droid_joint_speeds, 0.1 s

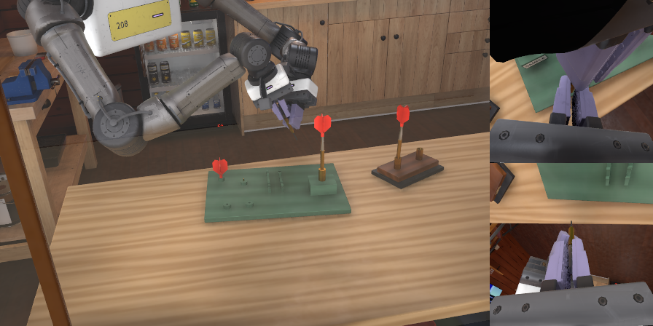R joints 45 11 -51 100 -133 92 107, 510 37 171, 18 39 -90, -67 -62 -40, 7. L joints 38 35 -53 106 -116 57 142, 516 68 132, 27 -66 -70, -96 -13 -25, 7. Torso joints 610. Base. Camera 1176 -883 620, -58 67 -46, 78 63 -6

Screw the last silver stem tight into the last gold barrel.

[-0.28, -0.27, 0.44, 0.00, -0.33, 0.31, 1.75, 0.92, 0.00, 0.00, 0.00, 0.00, 0.00, 0.00, 0.00, 1.00, 0.000, 0.000, 0.000, 0.00]
